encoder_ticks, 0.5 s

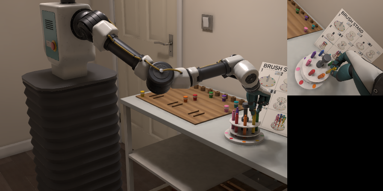R joints 26 51 65 66 -64 -32, 506 -582 136, 6 2 -100, 98 17 6, 3, tips 15 36 124, 24 53 126, 6 56 125, -10 43 56, -22 42 51. Torso joints 402. Base. Camera -659 -1472 691, 54 78 -32, 81 -58 -3
2349,2630,2792,2800,1318,1686,3,15,36,124,24,53,126,6,56,125,-10,43,56,-22,42,51,402,0,0,2048

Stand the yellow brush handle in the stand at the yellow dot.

2360,2607,2751,2787,1331,1654,0,17,48,121,22,47,123,6,51,123,-11,42,56,-21,41,51,402,0,0,2048
